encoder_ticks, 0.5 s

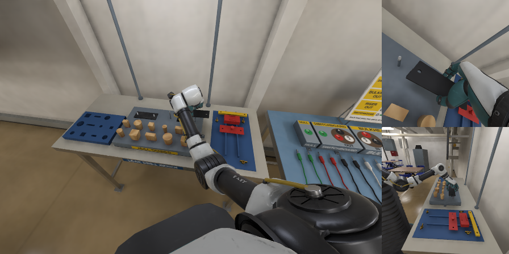R joints 36 -1 74 -20 -78 31, 613 -276 109, -1 0 -100, 85 -53 -1, 52, tips 15 15 124, 23 82 126, 6 82 125, -10 42 57, -22 42 52. Torso joints 448. Base. Head -23 49. Camera 65 -34 672, 61 -25 -75, -39 -92 0
2456,2034,2887,1815,1156,2401,52,15,15,124,23,82,126,6,82,125,-10,42,57,-22,42,52,448,0,0,2048,1788,2602

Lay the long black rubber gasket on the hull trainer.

2553,1983,2671,1750,1258,2477,38,16,36,120,22,70,124,6,72,123,-11,42,56,-21,41,52,448,0,0,2048,1790,2603
